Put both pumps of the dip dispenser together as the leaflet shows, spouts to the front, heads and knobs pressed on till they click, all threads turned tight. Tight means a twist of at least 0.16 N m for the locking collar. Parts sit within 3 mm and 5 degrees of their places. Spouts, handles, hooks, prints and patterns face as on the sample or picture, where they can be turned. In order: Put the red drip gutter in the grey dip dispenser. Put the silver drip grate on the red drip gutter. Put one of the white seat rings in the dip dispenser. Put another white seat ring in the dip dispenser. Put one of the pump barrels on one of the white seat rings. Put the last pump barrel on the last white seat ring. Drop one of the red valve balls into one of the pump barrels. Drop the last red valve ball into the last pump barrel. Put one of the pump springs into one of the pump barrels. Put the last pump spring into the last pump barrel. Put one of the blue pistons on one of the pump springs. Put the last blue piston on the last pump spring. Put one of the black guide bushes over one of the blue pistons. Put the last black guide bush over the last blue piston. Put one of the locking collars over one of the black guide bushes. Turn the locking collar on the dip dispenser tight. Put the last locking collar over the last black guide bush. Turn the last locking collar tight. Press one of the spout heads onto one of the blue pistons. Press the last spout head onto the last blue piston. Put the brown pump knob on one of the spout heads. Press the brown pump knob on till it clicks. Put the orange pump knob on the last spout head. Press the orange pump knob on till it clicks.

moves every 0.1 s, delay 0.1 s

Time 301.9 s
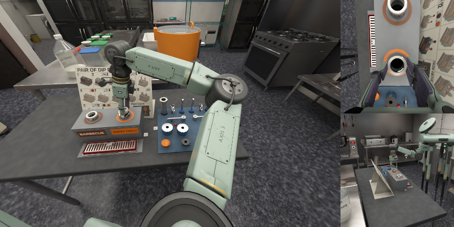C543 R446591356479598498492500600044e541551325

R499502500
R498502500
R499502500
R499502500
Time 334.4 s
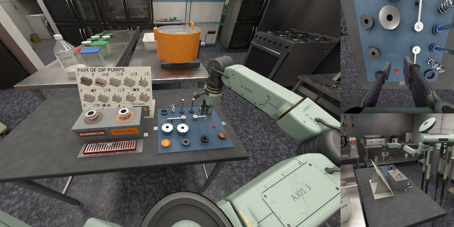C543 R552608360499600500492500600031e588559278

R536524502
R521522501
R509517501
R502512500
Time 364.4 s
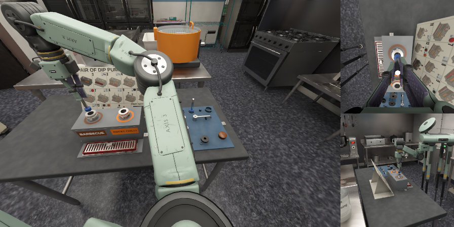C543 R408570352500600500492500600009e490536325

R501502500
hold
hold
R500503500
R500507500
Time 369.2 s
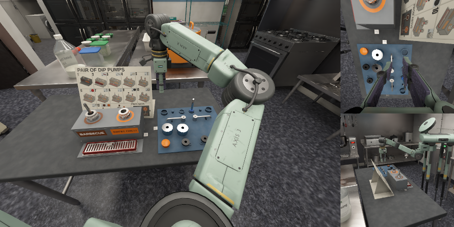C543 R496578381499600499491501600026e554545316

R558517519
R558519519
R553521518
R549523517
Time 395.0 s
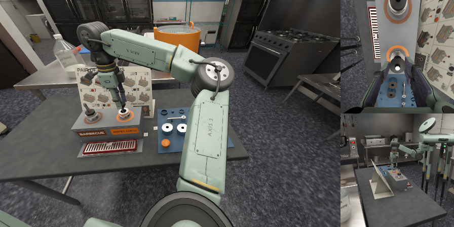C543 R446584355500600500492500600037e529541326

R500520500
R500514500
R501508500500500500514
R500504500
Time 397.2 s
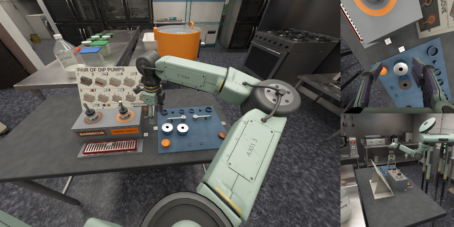C543 R488602353500600500537500593072e566549307

R530528498499509500500
R517522499500505499500
R507517500
R502511500500501500500
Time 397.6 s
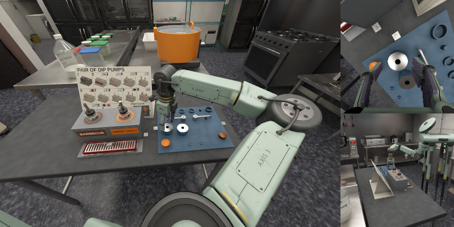C543 R497613353500600500545500589072e572553302

R500506500
R500502500500500500500
hold
hold
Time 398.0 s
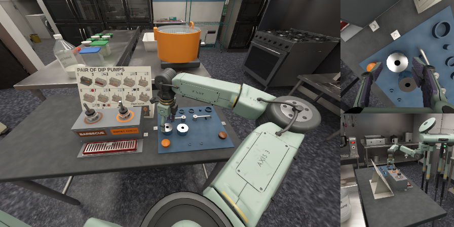C543 R497614353500600500545500589072e572554303

R500505500
R500512500
R500518500
R500520500
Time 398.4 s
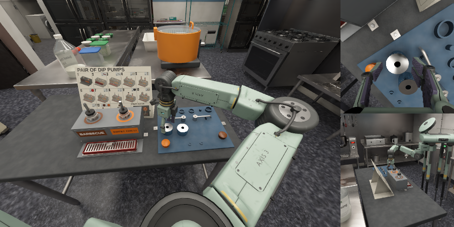C543 R497618353500600500545500589072e572556303

R500516499
R500510500500500500476
hold
hold
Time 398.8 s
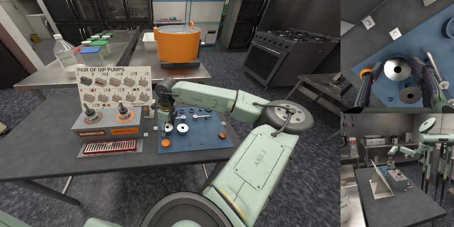C543 R497623353500600500545500589064e573558304

hold
R500500500
hold
hold
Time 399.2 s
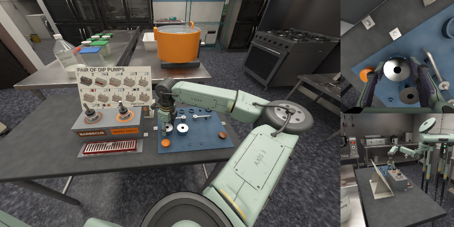C543 R497623353500600500545500589057e573558304

hold
R500498500
R500491500
R500480500
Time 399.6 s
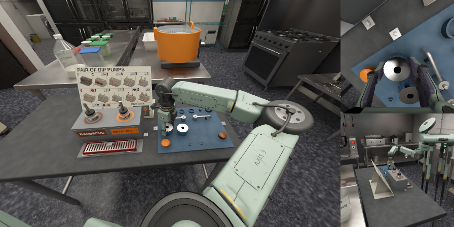C543 R497622353500600500545500589056e573558303

R499462500500499500500
R497446500500497500500
R489440500500489500500
R480441500500480500500
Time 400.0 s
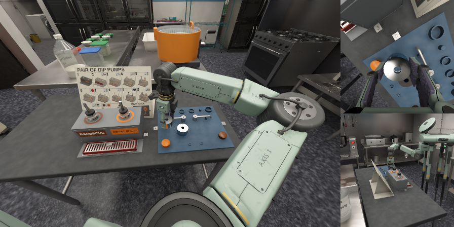C543 R495601353500600500539500592056e570549303

R469446500500470499500
R461450500500462499500
R455456499500456500500
R451460499500451500500
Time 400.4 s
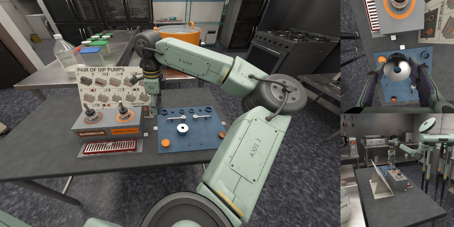C543 R477578352500600500478500598056e557542312

R450467500500450500500
R449472500500449500500
R448475499500448500500
R450479499501450500500
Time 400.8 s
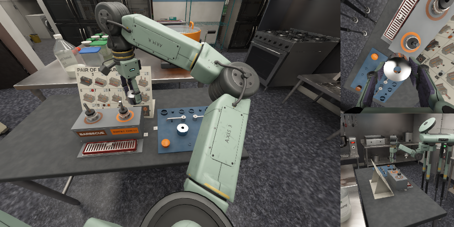C543 R459567353501600499424501565056e536541323

R448482499500448501500e449494513
R449486500500449501500e451490507
R450488499501449500500
R449491499501448500500
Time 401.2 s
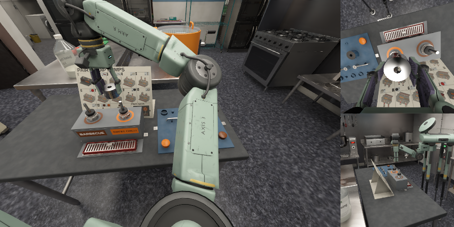C543 R434560352501600499401501486056e514538328

R450496500501449501500
R449501500500449501500
R453508500501452501500
R458515499501457500500
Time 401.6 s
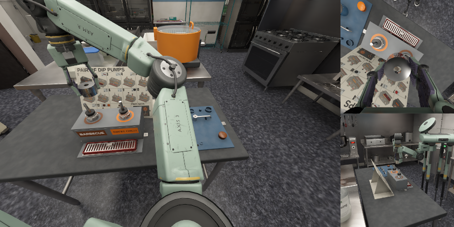C543 R414561352500600499435500424056e493540328

R472521500501471500500
R485523500500485501500
R495519501500494501500
R499512501
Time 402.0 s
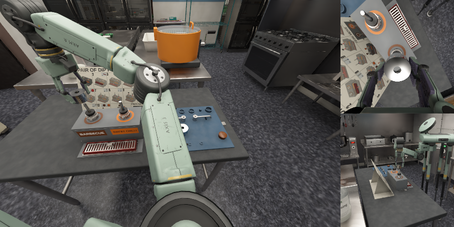C543 R408569352500600500452500412056e486545329

R500506500
hold
hold
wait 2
R501506501
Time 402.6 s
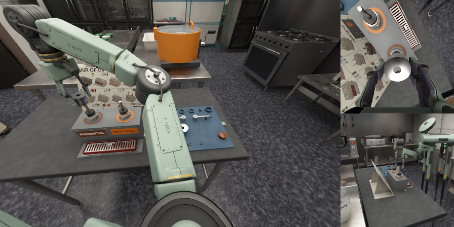C543 R408571352500600500452500412056e487546330

R501514501
R501522501
R501526501e509510505
R501527500e510506504
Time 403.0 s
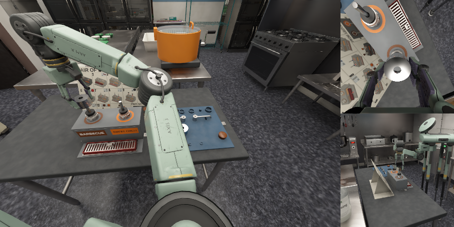C543 R408579353500600500451500413056e490550331

R500527500e510501502
R500522500e508502502
R500515500
R500511500
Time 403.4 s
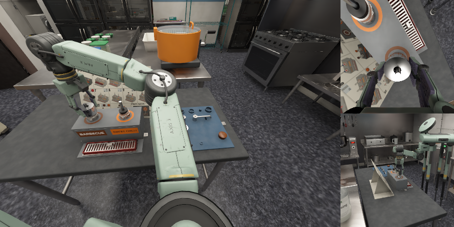C543 R408588353500600500452500412056e493551332

R500510500
R500506500
hold
hold
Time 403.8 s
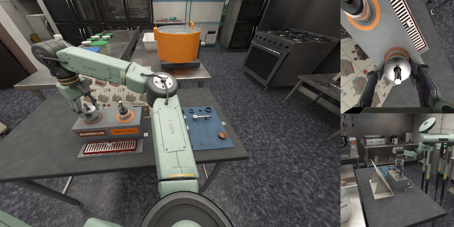C543 R408591353500600500452500413056e493552333

R501502500500508500500
R501502500500519500500
R501502500500534500500
R501502500500547500500
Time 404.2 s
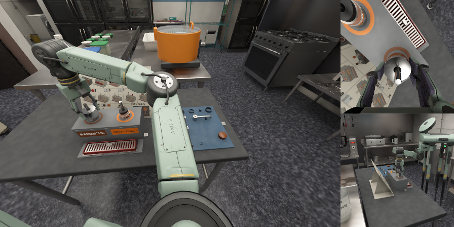C543 R408591353500600500430500428056e494551333

R501502500500554500500
R500502500500557500500
R500502500500558500500
R500502500500557500500
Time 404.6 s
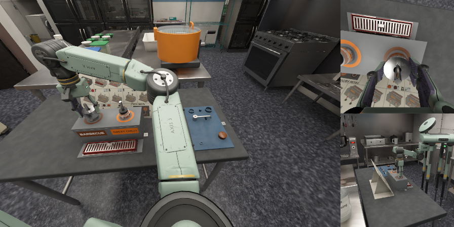C543 R408591353500600500400500499056e494548332

R501502500500558500500
R501502500500557500500
R500502500500556500500
R500502500500558500500
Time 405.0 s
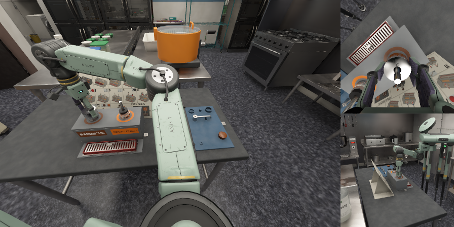C543 R408591353500600500439500579056e494545330

R500502501500557501500
R501502501500558501500e502496499
R501502501500558500500
R501502501500557500500e501497499
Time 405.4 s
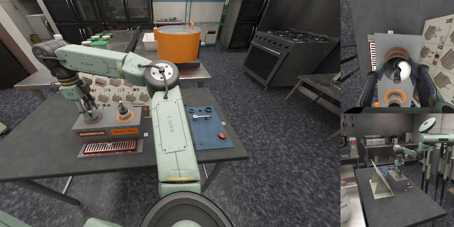C543 R408591353500600500517500599056e495542329

R500502501500558500500e500504502
R501502501500558500500
R501502501500558500500
R501502501500559500500e500502501
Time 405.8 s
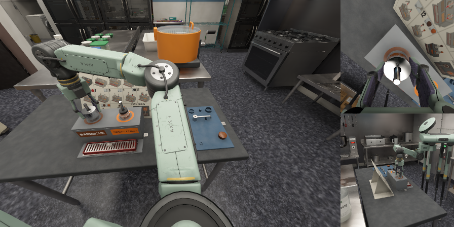C543 R408591353500600500578500563056e495541329

R501502501500559500500
R501502501499557500500e500499499
R501502501499557500500e501503501
R501502501500558500500e501504502
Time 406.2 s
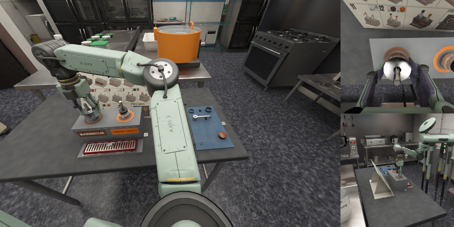C543 R408591353500600500597500475056e494542329

R501502500500557500500
R501502500500557500500e501503501
R501502500500554500500
R501502500500548500500
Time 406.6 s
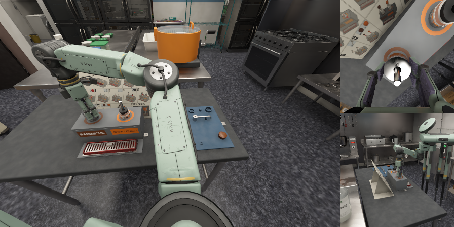C543 R408591353500600500551500414056e494542329

R501502500500537500500
R501502500500525500513
R501502500500512500500
hold
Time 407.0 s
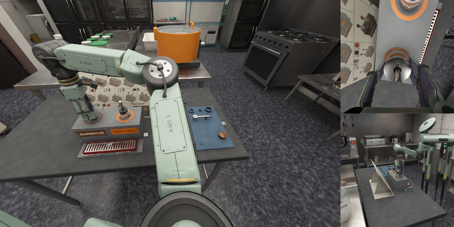C543 R408592353500600500522500402066e495540328

hold
R500500500500498500500
R500500500500491500500
R500500500500482500500
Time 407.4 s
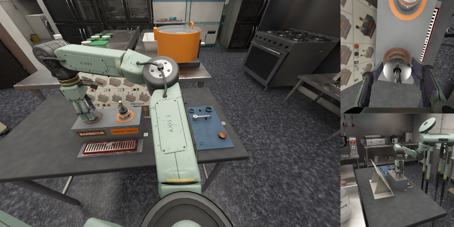C543 R408592353500600500527500404069e495540328

R500500500500466500500
R500500500500453500500
R500500500500445500500
R500500500500444500500
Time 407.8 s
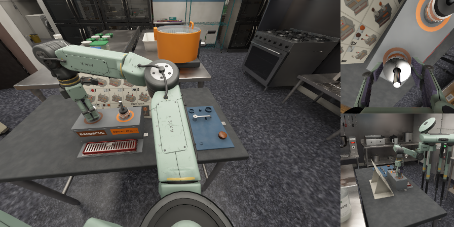C543 R408592353500600500577500437069e495543330

R500500500500443500500e499513505
R500500500500444500500
R499500500500444500500
R500500500500443500500
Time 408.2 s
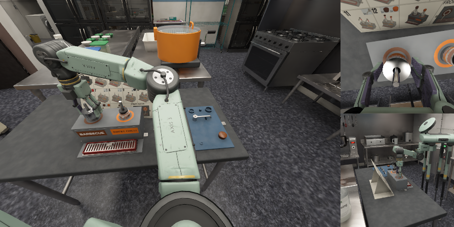C543 R408592353500600500597500524069e494548332

R500500500500443500500
R500501500500443500500
R499500500500442500500
R500500500500443500500
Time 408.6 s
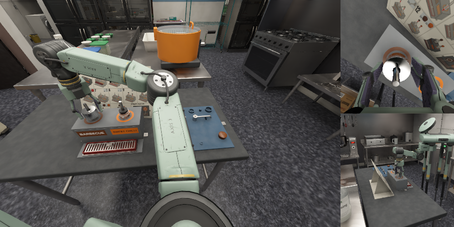C543 R408592353500600500548500588069e494551333

R500500499500444500500
R500500500500443500500e500503501
R500500500500443500500e501497499
R500501500500444500500
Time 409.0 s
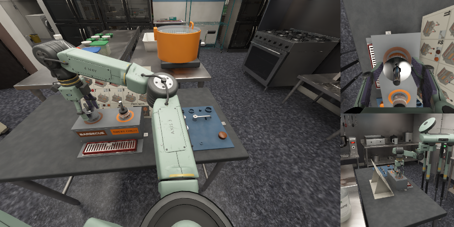C543 R408592353500600500478500598069e493552333

R500500500500442500500
R500500500500443500500
R500500500500443500500e502496499
R500500500500443500500
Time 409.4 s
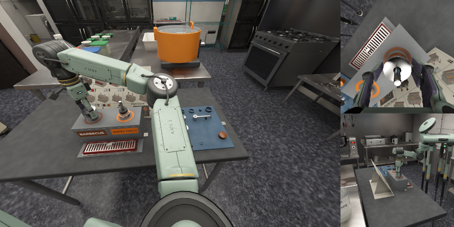C543 R408592353500600500413500549069e493553333

R500499500500443500500
R500501500500444500500
R500501500500443500500e501501500
R500500500500444500500e502492498
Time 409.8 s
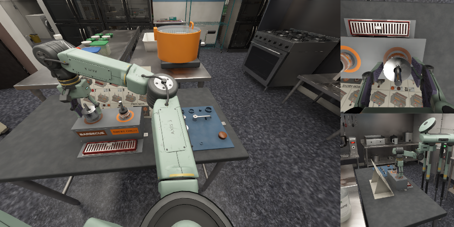C543 R408592353500600500405500469069e493554333

R500499500500447500500
R500500500500451500500
R500501500500464500500
R500500500500476500479
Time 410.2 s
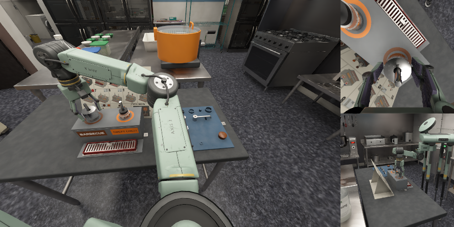C543 R408592353500600500445500416069e493553333

R500499500500489500500
hold
hold
hold
